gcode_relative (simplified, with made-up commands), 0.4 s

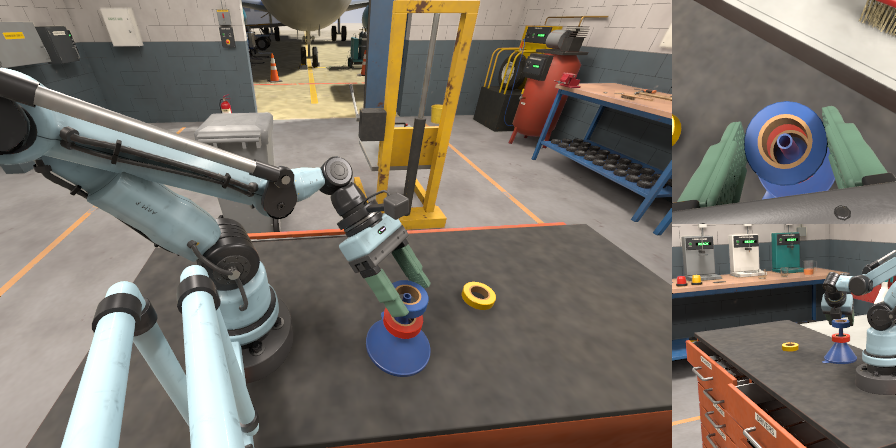R 247 -107 138, 34 -62 -71, -87 -48 0, 61. Camera 32 -358 484, 30 77 -57, 93 -36 0

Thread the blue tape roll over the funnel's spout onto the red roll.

G91 G1 X0.1 Y-0.5 Z-24.6 A0.0 B0.0 C0.0 S49.7
